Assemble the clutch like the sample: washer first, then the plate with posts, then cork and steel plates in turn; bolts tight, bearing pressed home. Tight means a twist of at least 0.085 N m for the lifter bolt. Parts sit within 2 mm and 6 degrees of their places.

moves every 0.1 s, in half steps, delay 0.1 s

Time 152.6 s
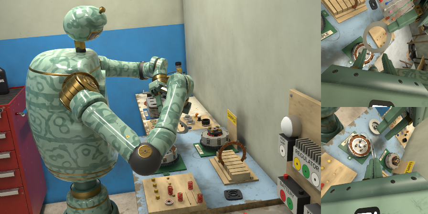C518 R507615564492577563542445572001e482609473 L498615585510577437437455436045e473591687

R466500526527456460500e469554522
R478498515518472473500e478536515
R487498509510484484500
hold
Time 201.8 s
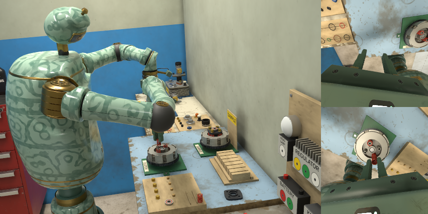C518 R489640575501600497578497438016e494589503 L483620634501600500479501402045e442566693

R492504533
R495510513
R497514504
hold
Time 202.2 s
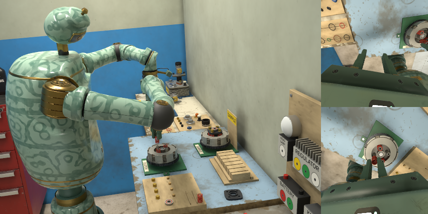C518 R488641581501600498579498439016e493590511 L483620634501600500479501402045e442566693

hold
hold
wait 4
R499502498500498500500
R500504496
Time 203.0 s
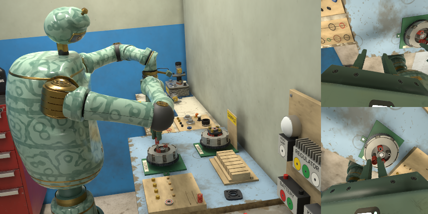C518 R488642582501600498579498439016e493591511 L483620634501600500479501402045e442566693

R500506496502498499500
R499508498
R497510499
R497512499
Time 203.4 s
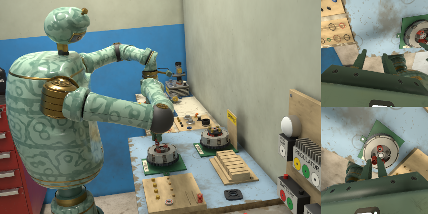C518 R488643581501600499580498440016e493593510 L483620634501600500479501402045e442566693

R500510500
R502510499
R500510500
R499510498
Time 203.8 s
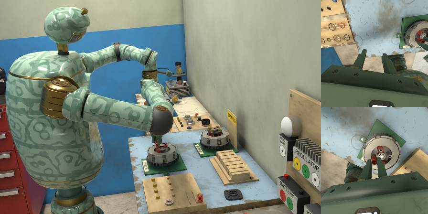C518 R488646581501600499580498440016e492595510 L483620634501600500479501402045e442566693

R499510498
R500510500
R500510500
R500510500
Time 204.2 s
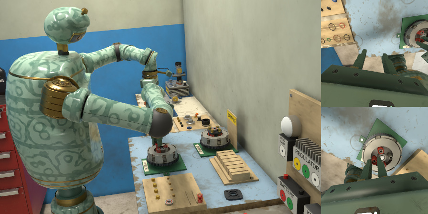C518 R488649581501600499580498440016e492596510 L483620634501600500479501402045e442566693

R500510500
R499508498
R499506498
hold
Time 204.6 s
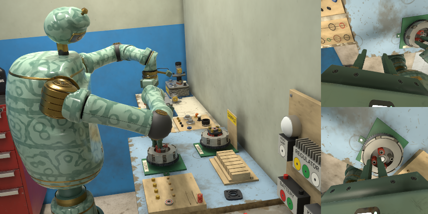C518 R487651581501600499580498440016e491598509 L483620634501600500479501402045e442566693

R500500500500500500510
R500500500500500500507
hold
hold
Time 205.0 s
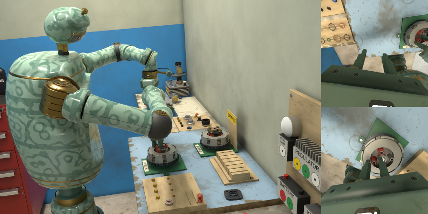C518 R488651581501600499580498440023e491598509 L483620634501600500479501402045e442566693

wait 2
R499482498
R500468496e507482501
R505466484500502500500e507480488
R514470464500504500500e508480467
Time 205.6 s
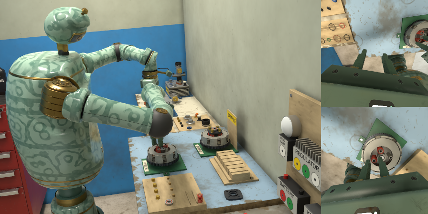C518 R488648581501600499580498440023e492596509 L483620634501600500479501402045e442566693

R527480433500506500500e503486434
R541492406500508500504e494492407
R546502393500510500500e485498396
R546508390497512499500e476502396
